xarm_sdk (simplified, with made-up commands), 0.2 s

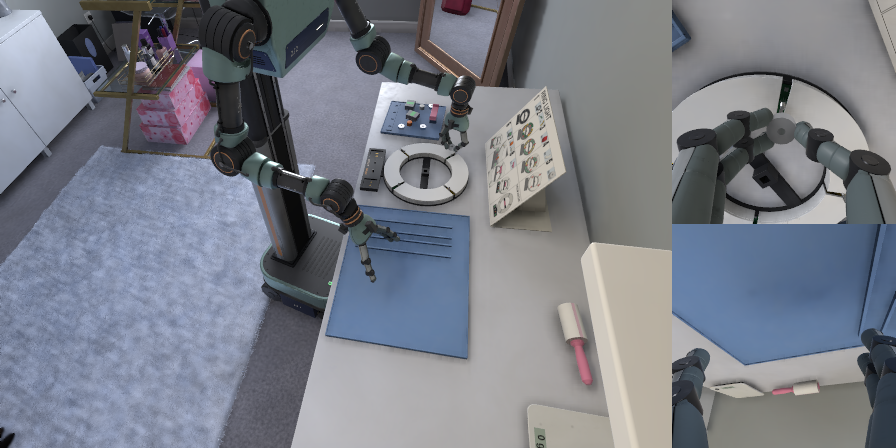R 470 -290 137, 55 0 -83, 0 100 0, 126, tips 0 -75 146, 12 74 147, -12 74 147. L 493 303 81, -1 0 -100, 94 -34 -1, 16, tips 0 16 145, 12 -17 146, -12 -15 146. Base. Camera 736 -923 1121, -35 54 -77, 89 46 -8
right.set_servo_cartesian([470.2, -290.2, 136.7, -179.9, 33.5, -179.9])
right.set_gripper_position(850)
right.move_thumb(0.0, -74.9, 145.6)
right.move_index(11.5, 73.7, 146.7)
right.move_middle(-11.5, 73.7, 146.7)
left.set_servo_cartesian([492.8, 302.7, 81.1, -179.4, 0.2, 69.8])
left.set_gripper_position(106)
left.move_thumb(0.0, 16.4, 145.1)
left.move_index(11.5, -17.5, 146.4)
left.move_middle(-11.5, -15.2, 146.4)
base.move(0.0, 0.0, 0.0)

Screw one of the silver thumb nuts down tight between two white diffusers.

right.set_servo_cartesian([470.3, -290.2, 136.7, -179.9, 33.4, -179.9])
right.move_index(11.5, 73.6, 146.8)
right.move_middle(-11.5, 73.6, 146.8)
left.set_servo_cartesian([495.0, 308.1, 65.0, -179.5, 0.1, 69.8])
left.set_gripper_position(5)
left.move_thumb(0.0, 5.2, 140.8)
left.move_index(11.5, -7.5, 142.7)
left.move_middle(-11.5, -6.3, 143.4)
